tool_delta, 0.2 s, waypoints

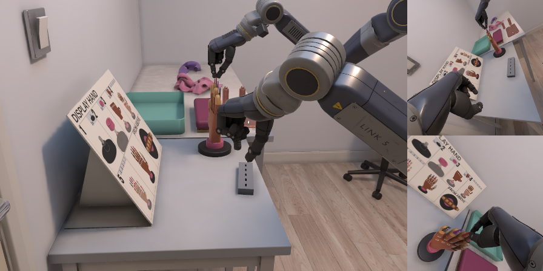R 42 243 1078, -16 98 15, -99 -15 -5, 0, tips 16 42 124, 17 53 126, 6 45 63, -10 43 56, -22 42 51. L 74 271 590, -10 98 17, 49 20 -85, 11, tips 15 -28 124, 15 -66 126, 6 -44 74, -10 -40 66, -21 -39 59. Base. Camera 494, 0 38 92, 100 0 0

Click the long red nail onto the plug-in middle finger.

R499499502500500500500t502510496i501489496m500499500r500499500l501500501 L500500500500500500499t500500500i500500500m500500499l500500500 B500500500
